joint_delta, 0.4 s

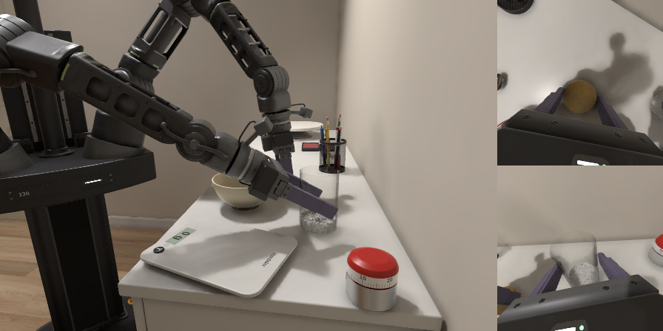R joints -32 80 13 61 -34 -3 -1, 598 403 57, 43 75 -50, 87 -50 0, 81. L joints 35 16 1 114 -35 36 51, 409 480 23, 7 12 -99, 87 -50 0, 74. Torso joints 542. Camera 975 -8 282, -81 53 -27, 56 83 -4

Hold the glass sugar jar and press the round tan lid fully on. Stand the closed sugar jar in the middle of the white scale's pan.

R501502503497499503499481 L500499499501499499501486
